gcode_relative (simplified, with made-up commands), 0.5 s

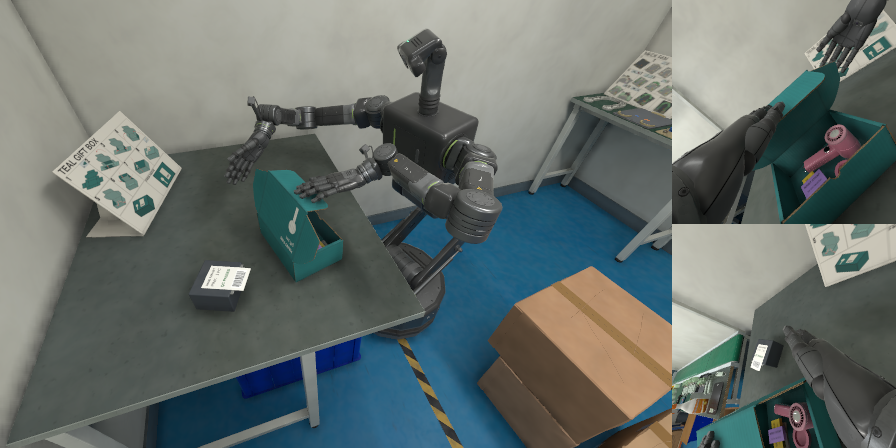R 594 -174 1031, 17 95 -26, 86 -27 -42, 29, tips 56 104 74, 27 143 97, 4 154 102, -18 145 98, -40 123 86. L 471 38 977, 44 -11 -89, -86 24 -45, 32, tips 56 -104 74, 27 -144 96, 5 -157 98, -17 -147 95, -40 -121 87. Base. Camera 863 650 1569, -42 -60 -68, -83 56 2

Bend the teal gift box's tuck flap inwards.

T1 G91 G1 X0.4 Y0.0 Z-0.3 A0.0 B0.0 C0.0 S29.6
T2 G91 G1 X12.3 Y18.2 Z-22.7 A-3.5 B-2.6 C-2.8 S27.1
T2 M100 (index) -1.0 -0.1 -1.4
T2 M100 (middle) -0.8 0.9 0.7
T2 M100 (ring) -1.5 -0.5 0.3
T2 M100 (little) 0.0 -1.1 -1.1
